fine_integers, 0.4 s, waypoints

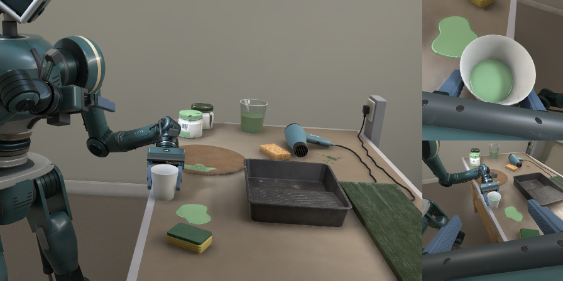R 437 -102 331, -17 91 -37, 92 29 27, 110. L 393 226 38, 48 -65 -58, -80 -60 0, 72. Camera 1249 -824 626, -53 79 -31, 82 57 6
43700,-10163,33131,-10965,-18181,-10682,11000,39316,22567,3827,22152,-11126,11311,7156

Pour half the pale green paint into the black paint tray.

43698,-10164,33137,-10965,-18181,-10682,11000,41178,24450,6607,22794,-10295,11640,6953
